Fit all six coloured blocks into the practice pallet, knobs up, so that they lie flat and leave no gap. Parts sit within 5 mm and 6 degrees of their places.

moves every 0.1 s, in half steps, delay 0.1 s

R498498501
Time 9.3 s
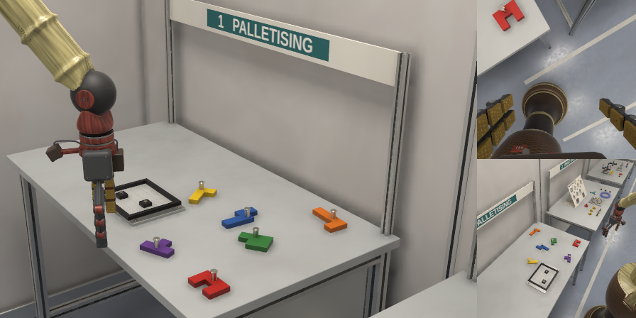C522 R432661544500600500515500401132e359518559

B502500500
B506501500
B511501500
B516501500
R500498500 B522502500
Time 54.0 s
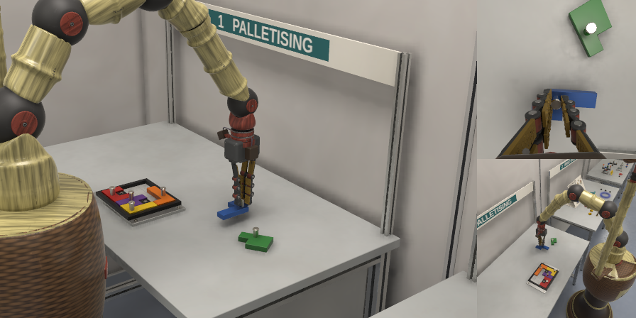C522 R498703678500600500433500425015e442551635

R406466542500442500500
R403482545501440502500
R401492545501438502500
R401496545501438502500
R398496544501438502500
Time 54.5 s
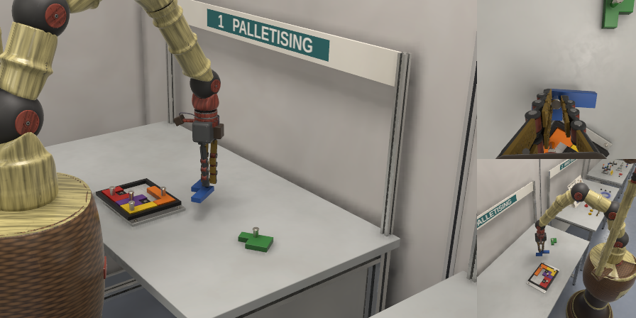C522 R472697690501600500483500401015e427545641

R398494544501438502500
R400494543501438502500
R400498543501438502500
R404498542501440502500
R410496541501444502500
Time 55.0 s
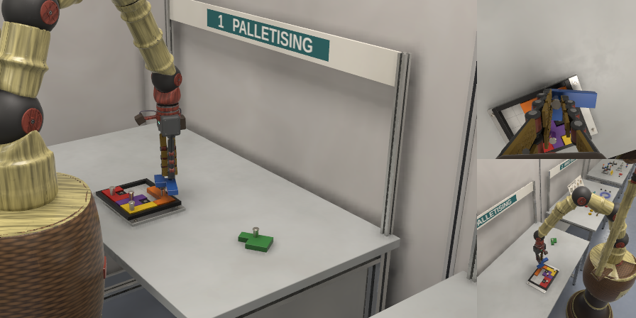C522 R444697703501600500540499409015e413543648

R426502534501456502500
R447510524500468500500
R468522511500480500500
R485528504501490502500
R494524500
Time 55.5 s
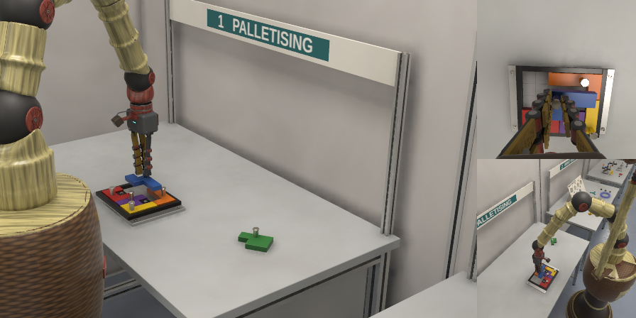C522 R429701710501600499567499426015e407546653

R498516499
hold
hold
R499494498
R499496498
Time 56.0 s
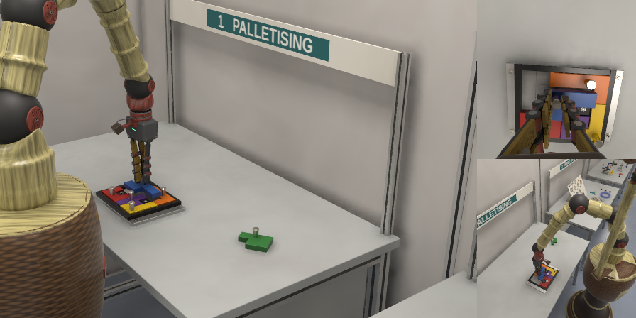C522 R429705710500600500568500426015e408548655

hold
hold
R499496498
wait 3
R499498498
R499502496
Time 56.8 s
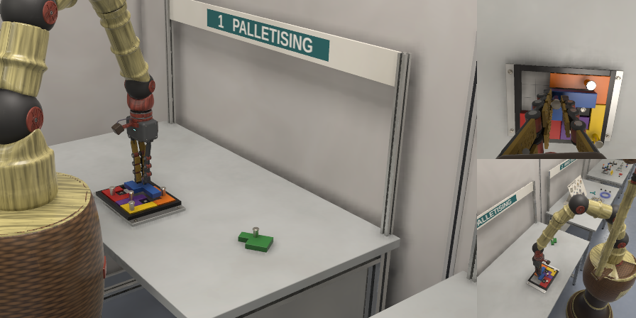C522 R429705710500600500568500426015e408548655

R497504497
R498506499
R498506499
R499506496
R499506496
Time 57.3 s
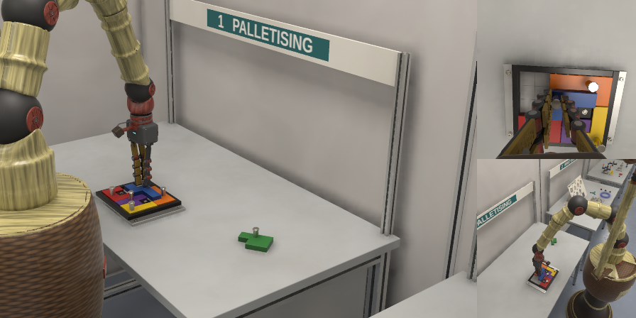C522 R429708710500600500568500426015e408550656

R497506497
R497506497
R497506497
R499504496
hold
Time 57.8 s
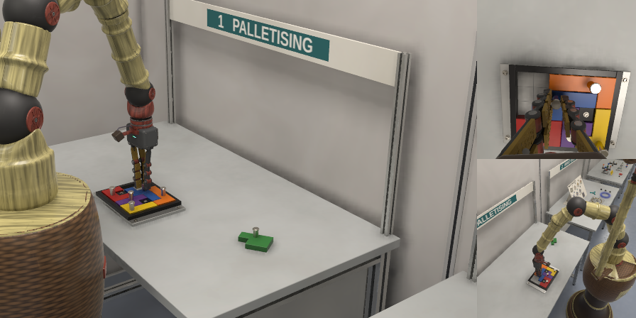C522 R429710710500600500568500426015e409552657

hold
R498498499500500500510
R498498499500500500509
hold
hold
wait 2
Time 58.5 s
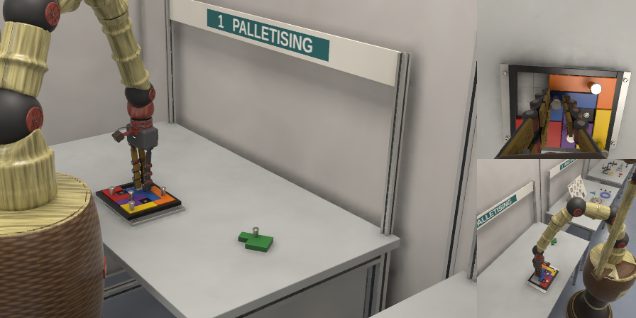C522 R429711710500600499568500426024e409552658

R499490496500500500504
R499480496
R501468496502500499512
R504458493
R516458483500504500500
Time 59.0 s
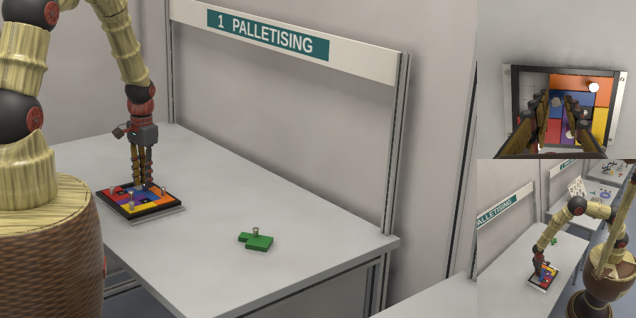C522 R430706709500600500568500426033e408548654

R533466472500508500500
R552478456500514500500
R571488442500518500500
R582496430498520501500
R588498424498522499500
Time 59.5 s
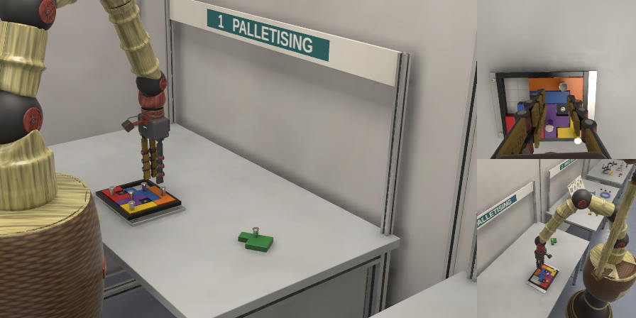C522 R443700699499600500559501419036e417544646

R590496424499522498500
R590496424499522498500
R590496422499524498500
R590498422499524498500
R590496424499522498500
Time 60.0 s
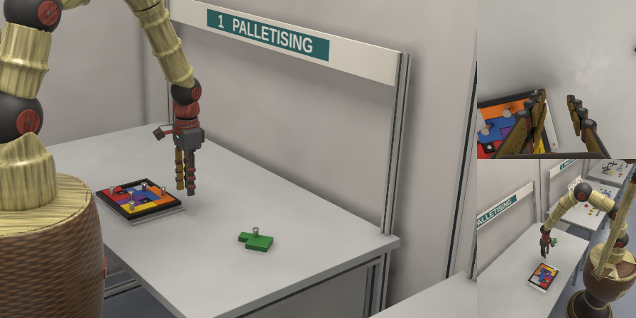C522 R468700679499600501540501408036e430543634

R590496424498522499500
R592496423498524499500
R592498423499524498500
R589498426499522498500
R585500427498522499500
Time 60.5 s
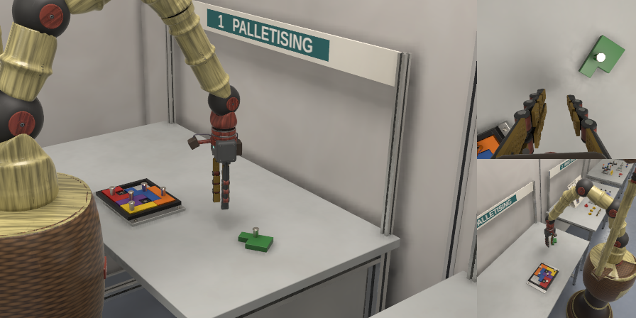C522 R494700658499600501519501402036e444546623

R573506437498518499500
R558514450499514498500
R539516468499510496500
R520514482
R507508494499502498500
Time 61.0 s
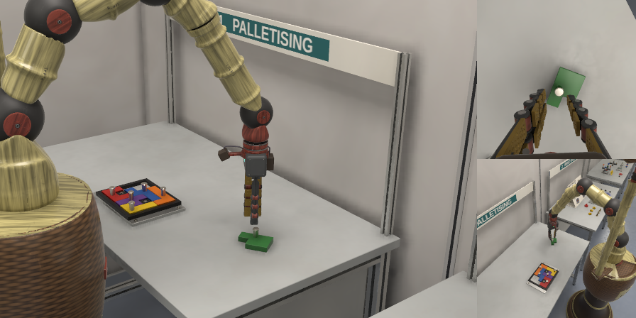C522 R510704645499600500505500400036e452551617

R499502496
hold
hold
hold
R499508498
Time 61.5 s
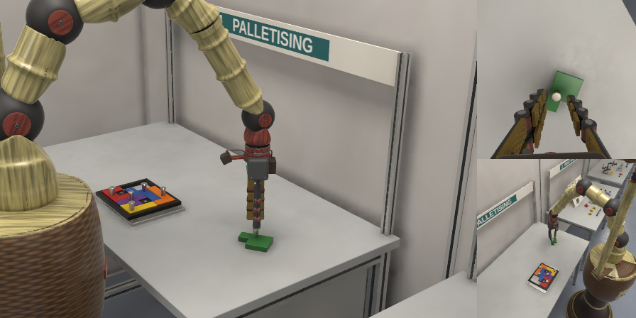C522 R510705645500600500505500400036e453552617

R499520498500500500472
R499528498
R499526498
R497522497
R497514497
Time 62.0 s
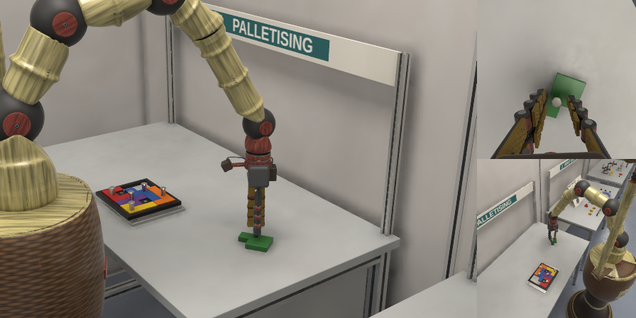C522 R511711645499600500505500400034e456556618

hold
hold
hold
R494484502500498500500
R488470508
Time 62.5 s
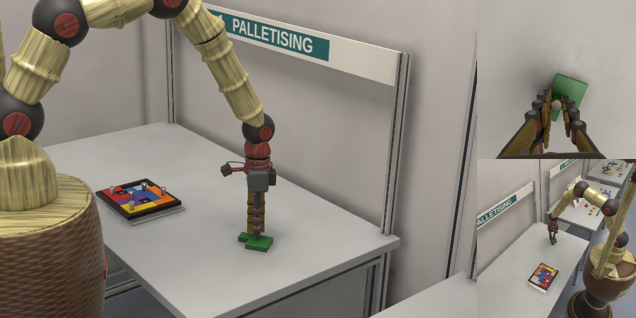C522 R510713645499600500505500400015e456557619

R475450520500492500500
R458438533500486500500
R439436549500482500500
R424446562500478500500
R416464570500474500500
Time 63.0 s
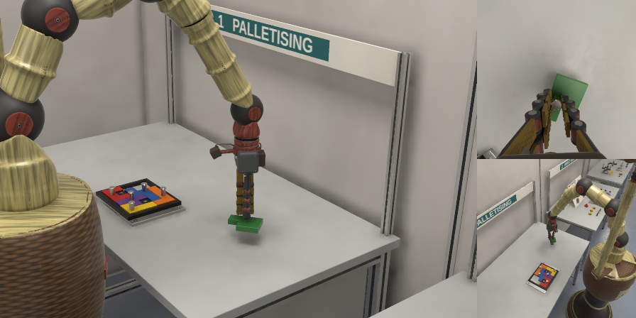C522 R500700654500600500516500401015e443545622

R415482573501474502500
R413494573501474502500
R413496573501472502500
R412496571501472502500
R413496573502472501500
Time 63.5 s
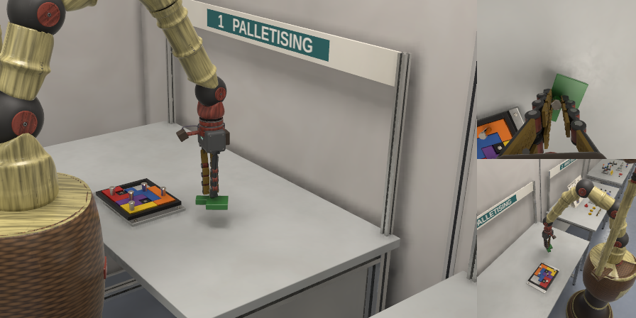C522 R476697674500600499541499409015e430542633

R413496573502472501500
R411496574501474502500
R412496576500474500500
R413496575502472499500
R413496573502472501500
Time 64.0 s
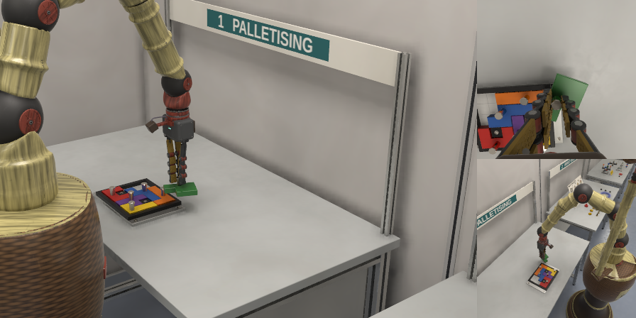C522 R452697695501600499562498422015e417542644

R413496573501474502500
R413496573501474502500
R415498573502474501500
R423498564502476501500
R435498554501480502500
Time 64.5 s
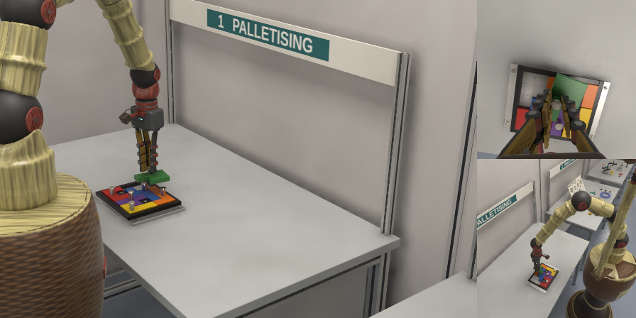C522 R431697713501600499578499438015e407545652

R455502538501486502500
R471512523502490499500
R486522510
R496528501
R499526498501500502500
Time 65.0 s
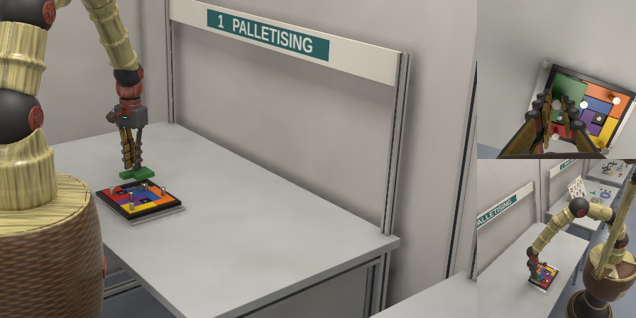C522 R420700722501600499585499448015e402549659

R499516498
R498506499
hold
hold
hold
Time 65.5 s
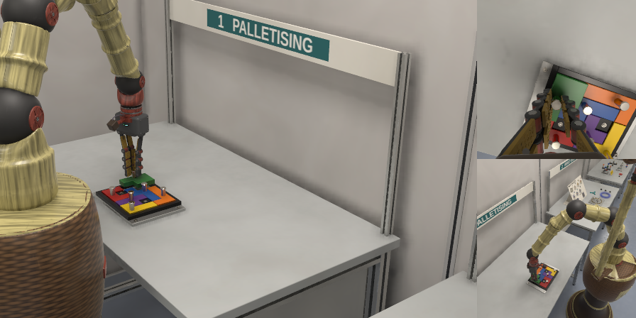C522 R420705722500600499585500448015e402552661

hold
R499498496
R499502496
R499506496
R499506496
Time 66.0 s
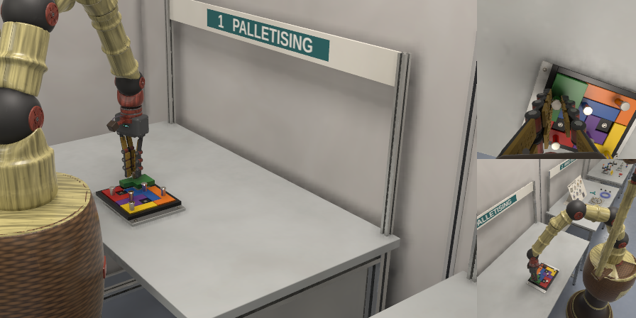C522 R420706722500600499585500448015e403553661

R497506497
R498506499
R498506499
R499506496
R499506496
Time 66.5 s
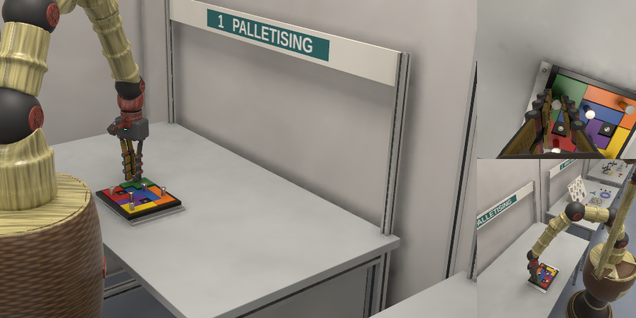C522 R420710722500600499585500448015e403555663

R499506496
hold
hold
R498498499500500500513
hold
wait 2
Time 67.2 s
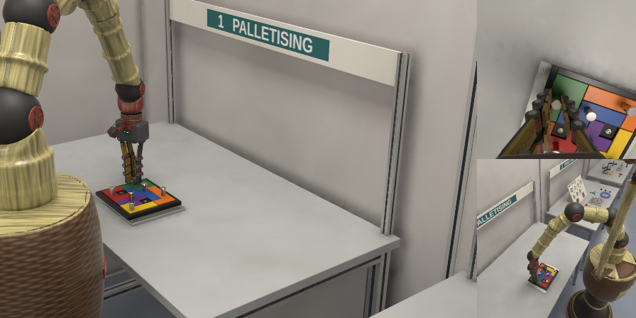C522 R420711722500600499585500448016e403556663

hold
hold
R499496496
hold
R499494496
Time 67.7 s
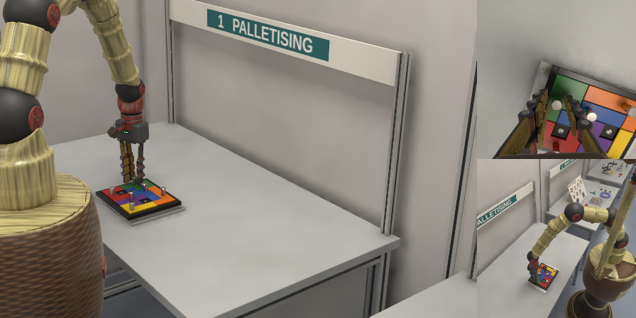C522 R420711722500600499585500448028e403556663

R499488498
R499478498
R498462499
R497450497499500498532
R497440497
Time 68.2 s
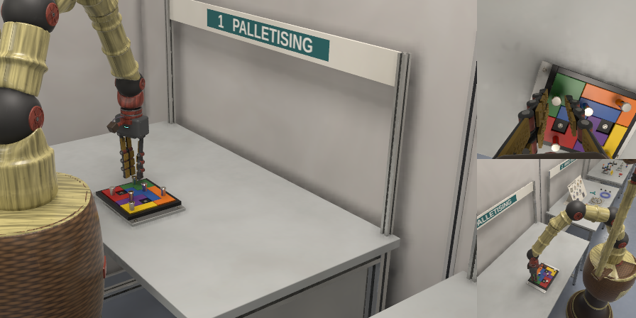C522 R420704722500600499585500448028e402551660

R497432497
R497430490
R496432485
R491438476
R489446470
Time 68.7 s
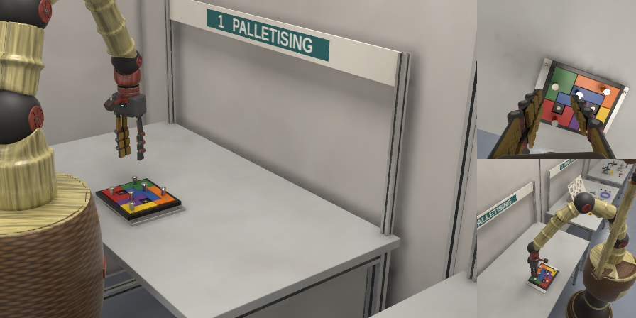C522 R419687719500600500585499448057e399540651

R490460472
R492474479
R495486489
hold
hold
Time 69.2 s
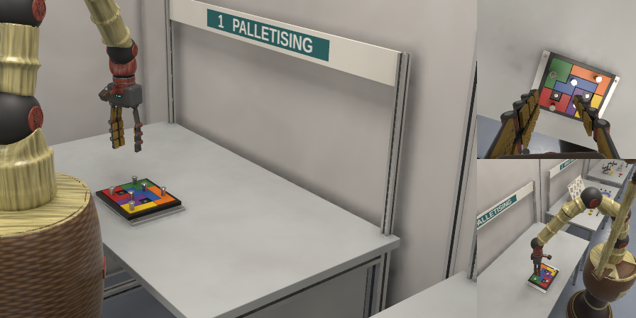C522 R418681715500600499585499448060e398535646

hold
R499496496
hold
hold
hold
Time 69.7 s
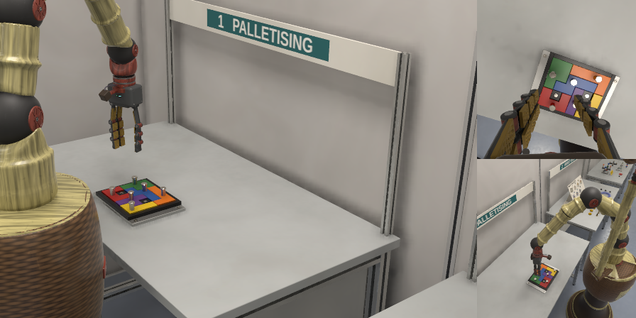C522 R418681715500600499585499448060e398535646

hold
hold
hold
hold
hold
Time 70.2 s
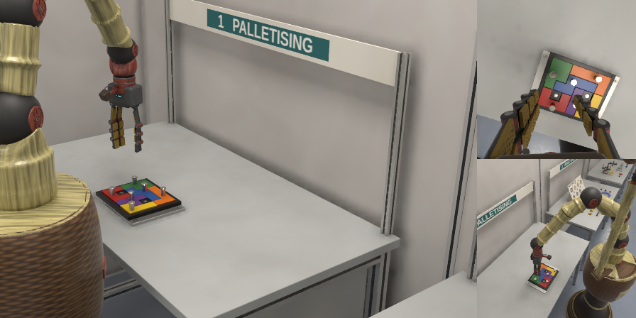C522 R418681715500600499585499448060e398535646

hold
hold
hold
hold
hold
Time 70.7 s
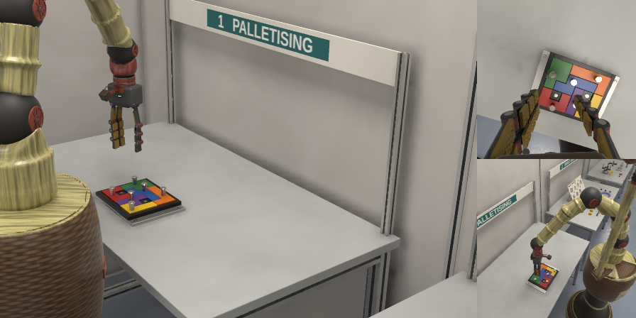C522 R418681715500600499585499448060e398535646

done
